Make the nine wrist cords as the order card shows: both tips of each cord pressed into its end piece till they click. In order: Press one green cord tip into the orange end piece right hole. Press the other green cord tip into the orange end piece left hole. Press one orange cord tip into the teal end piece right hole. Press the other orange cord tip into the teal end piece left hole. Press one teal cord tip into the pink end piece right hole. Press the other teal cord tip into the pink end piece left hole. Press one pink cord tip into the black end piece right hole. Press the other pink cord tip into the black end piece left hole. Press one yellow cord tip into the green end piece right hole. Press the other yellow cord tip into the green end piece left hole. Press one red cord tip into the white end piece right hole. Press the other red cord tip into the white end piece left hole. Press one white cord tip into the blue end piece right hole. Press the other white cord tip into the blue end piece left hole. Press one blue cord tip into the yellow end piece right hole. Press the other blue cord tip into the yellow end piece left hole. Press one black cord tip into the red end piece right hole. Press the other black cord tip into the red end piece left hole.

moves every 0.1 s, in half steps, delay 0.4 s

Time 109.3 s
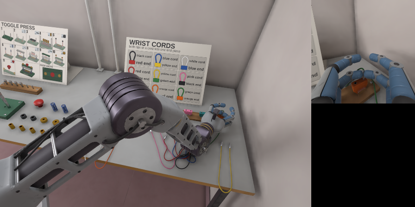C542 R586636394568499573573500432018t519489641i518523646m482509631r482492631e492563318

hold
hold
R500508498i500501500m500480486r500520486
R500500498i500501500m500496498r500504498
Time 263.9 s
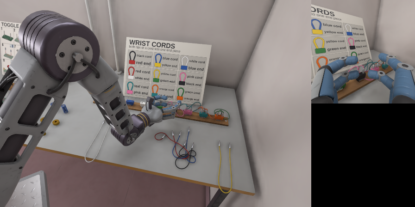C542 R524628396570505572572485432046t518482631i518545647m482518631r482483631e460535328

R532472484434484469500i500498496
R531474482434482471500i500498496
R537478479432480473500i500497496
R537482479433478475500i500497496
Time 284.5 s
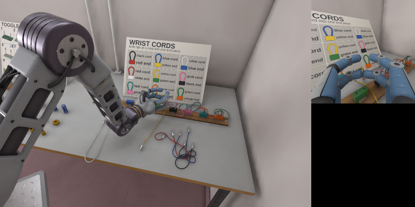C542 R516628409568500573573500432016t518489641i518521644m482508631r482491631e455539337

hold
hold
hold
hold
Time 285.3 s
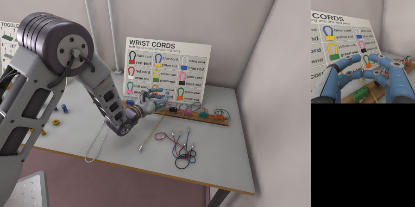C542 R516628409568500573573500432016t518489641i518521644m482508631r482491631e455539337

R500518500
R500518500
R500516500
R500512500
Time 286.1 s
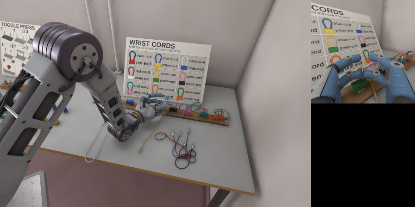C542 R516635408567499574574500433016t518489641i518521644m482508631r482491631e458545340

R500520500
R500524498
R500524498
hold
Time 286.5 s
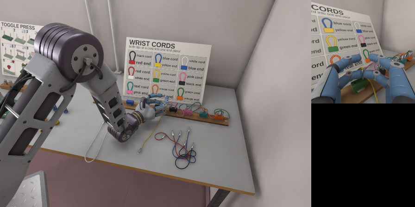C542 R516636408567499574574500433016t518489641i518521644m482508631r482491631e459545340

hold
hold
R500508498i500502501m500482488r500518488
R500500498i500501500m500496498r500504498
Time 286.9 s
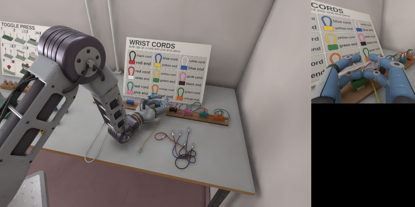C542 R516637408567499574574500433016t518489641i518521644m482508631r482491631e459547341

Rt500499500i500500501m500500501r500500501
Ri500500501m500501500r500499500
R500500500t500498500i500501501
Rt500498500m500501500r500499500
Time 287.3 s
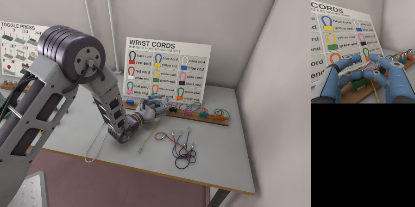C542 R516637408567499574574500433017t518489641i518522645m482508631r482491631e459547341

R498498498t500496499i500505502m500505500r500496500
R495498497t500496495i500515502m500510499r500492499
R488494488t500496492i500519501m500508499r500493499
R480494479t500496493i500518500r500496500
R480490477498500502500t500498495i500512499r500499500
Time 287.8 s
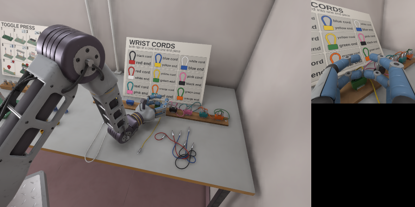C542 R516637408567500574574500433020t518487641i518523646m482509631r482489631e459547341

R482488479496500503500t500500497
R482476477493500505500r500501500
R479468473489498508500i500500499
R481456475480498514500i500499500
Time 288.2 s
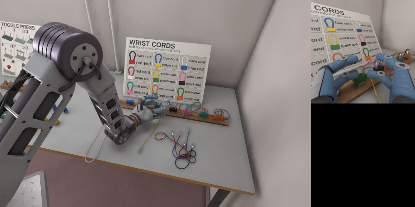C542 R513636405567500574574500433043t518482633i518541647m482517630r482482631e458545340

R488452480473498519500i500498499
R493446483471496521500i500498498
R495448485471496521500i500497497
R495446485471496521500i500497496
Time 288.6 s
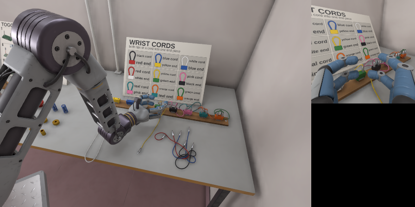C542 R509631400567507574574499433046t518482631i518545646m482517630r482483631e454537335

R497444484473496519500i500497496
R497448480471496519500i500498496
R492454475469494520500i500498496
R486460468467494520500i500498496
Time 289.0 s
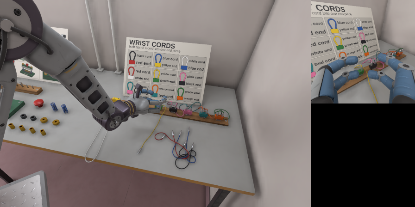C542 R507622397562530572576496435043t518482631i518542644m482518630r482483631e444521319

R485470462465494518500i500498496
R483480458465496522500i500498497
R480490457466498528500i500497497
R480498455462496529500i500497497
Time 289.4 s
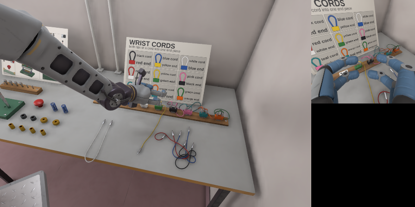C542 R506612392555552566579494439039t518483631i518538639m482517630r482483631e433511303

R480502455458492527500i500497496
R480506455454492528500i500498496
R480508457454494530500i500498497
R483510458453494532500i500498499
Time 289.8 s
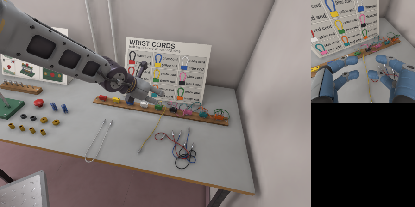C542 R502609383543574552582493443036t518483631i518535635m482518630r482483631e427507293

R483512458453494534500i500497500
R483512462457494534500i500497500
R484510468463494531500i500497500
R490508477471496523500i500497500
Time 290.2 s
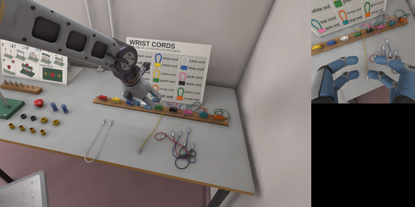C542 R497611374524593528586493450033t518483631i518532631m482518630r482483631e427507293

R494506487480498514500i500497500
Ri500497500
R500502498496500503500i500497500
Ri500497500
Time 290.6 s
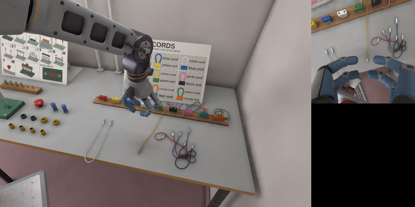C542 R493613365502600502589499455030t518483631i518529631m482518630r482483631e434510300

Ri500496500
hold
Ri500497500
Ri500497500
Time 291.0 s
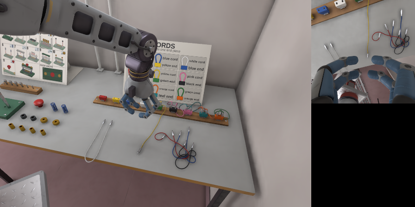C542 R493613364498600495589500455027t518483631i518525631m482518630r482483631e437512303

Ri500497500
Ri500497500
R500508498i500497500
R501520494502500498500
R504544487503500495500
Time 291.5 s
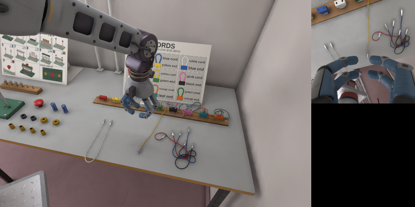C542 R493613364498600495589500455022t518483631i518521631m482518630r482483631e437512303

R506570479507502495500
R507592472507502495500
R507600470505502495500
R507602472502502498500
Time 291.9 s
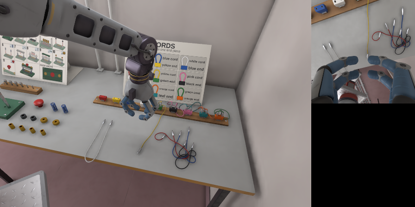C542 R493616363499600496589499455019t518483631i518518631m482518630r482483631e437512303

R506600475496504503500
R505586483493502507500
R503562493493502507500
R502540498
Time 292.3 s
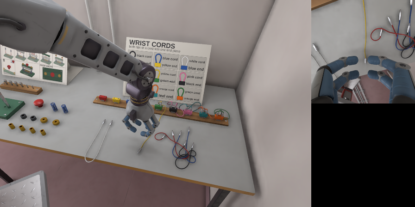C542 R494634358502600500589498454019t518483631i518518631m482518630r482483631e440513304

R500528500498500500500
R500524500
R500522500
R500516500
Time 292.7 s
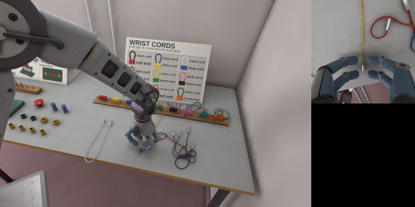C542 R495650355498600496588500452019t518483631i518517631m482518630r482483631e449519311

hold
R498508500
hold
hold
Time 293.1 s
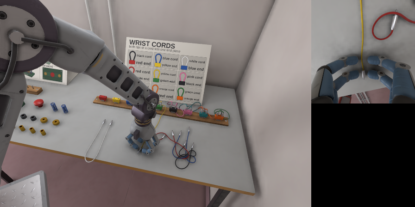C542 R495654355498600495588500453018t518483630i518517630m482518630r482483631e452522314

Rt500502501i500497501m500497500r500504500
R500506500498500502500t500503501i500496501m500495500r500505500
Rr500505500
Rt500503501i500496501m500495500r500505500
Ri500496501m500495500r500505500
Rt500502501r500505500
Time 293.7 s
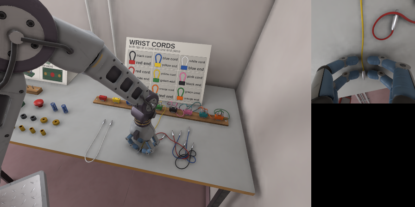C542 R495655355498600496588500453016t518484630i518516630m482516630r482484631e452522314

Rt500503501i500496501m500495500r500505500
Rt500503501i500496501m500501500r500500499
Rt500503501i500496501m500501500r500500499
Rt500503501i500496501
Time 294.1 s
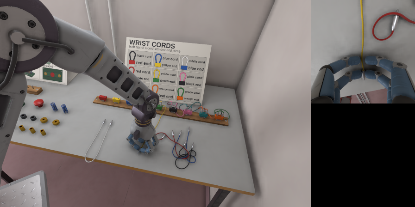C542 R495655355498600496588500453008t518488630i518511629m482511630r482490631e452522314

Rt500503501i500497501
Rt500503501i500496501
Rt500503501i500496501
Rt500504501
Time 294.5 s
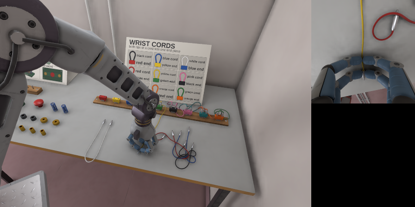C542 R495655355498600496588500453000t518491630i518507629m482511631r482491631e452522314

Rt500500499i500498499m500497499r500502499
Rt500502498i500495497m500494497r500505497
Rt500504497i500493496m500493496r500507497
Rt500504498i500494497m500494497r500506497
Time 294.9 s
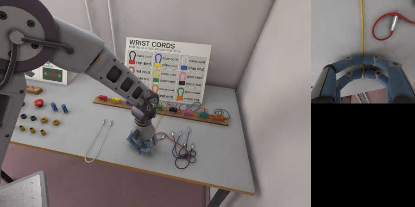C542 R495654355498600496588500453000t518493631i518506631m482511631r482491630e452522314

R498504498
R498500498
R500494498
R500490498
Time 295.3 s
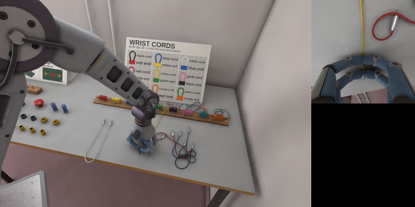C542 R495655355498600496588500453000t518492630i518505630m482510630r482491630e452522314

R500488500
hold
hold
hold
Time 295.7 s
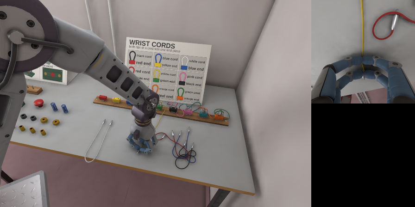C542 R495654355497600495588500453000t518493630i518505630m482510630r482491630e452522314

R500490500t500506497i500491495m500491495r500509495
R500482500t500509494i500486491m500486492r500514492
R500474500m500486491r500514491
R500472500t500510494i500485490m500485491r500515491
R500468500t500510493i500484490m500484490r500516490
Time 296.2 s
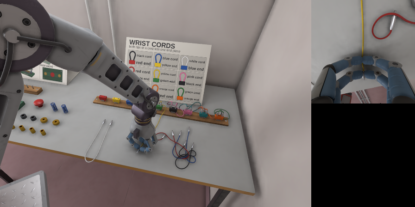C542 R495653355497600495588500453000t518493630i518505630m482510630r482491630e451521313

R502466500t500511492i500484488m500483489r500517489
R500466500i500483488m500482489r500518489
R500466500t500512491i500482487m500481488r500518488
R500466500t500513491m500480487r500519487
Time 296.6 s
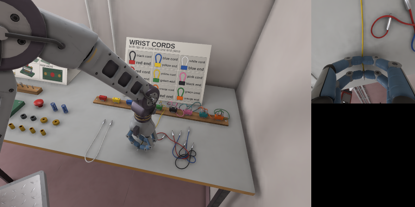C542 R495648355497600495588500453000t518493630i518505630m482510630r482492630e449519311

R500468500i500481486m500479486r500520486
R500466500t500514490i500480485m500479485
R500468502i500479484m500478484r500521484
R500470500t500515489m500477484r500522484
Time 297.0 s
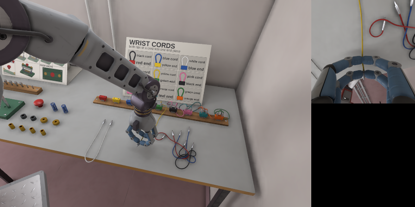C542 R495641355497600495588500453000t518493631i518505630m482510631r482492631e446517308

R500474500i500478483m500477483r500523483
R500476500t500516488i500477482m500476482
R500480500i500476481r500524482
R500484500t500517487m500475481r500525481
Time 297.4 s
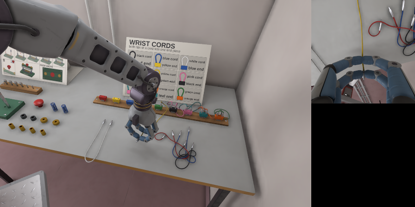C542 R495634355497600495588500453000t518493631i518505630m482510631r482492630e443515305

R502488500t500517486i500475479m500474480
Rr500526480
R500498500t500518485i500474478m500473478r500527479
Ri500473477m500472478r500527478
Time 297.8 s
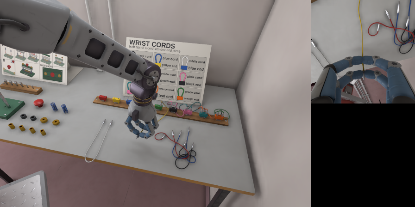C542 R495630355497600495588500453000t518494631i518505631m482510631r482492631e442513304

Rt500519484m500471477r500528477
Ri500472476m500471476
Rt500509506i500502505
Rt500496509i500509507
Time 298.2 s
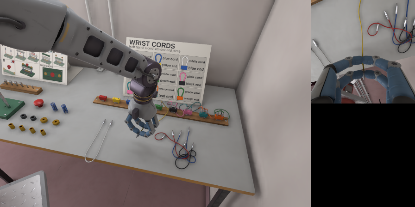C542 R495628355497600495588500453000t518494631i518505631m482510631r482492631e441513303

Ri500509506
Rt500492504i500509505
Ri500507505
Ri500505504
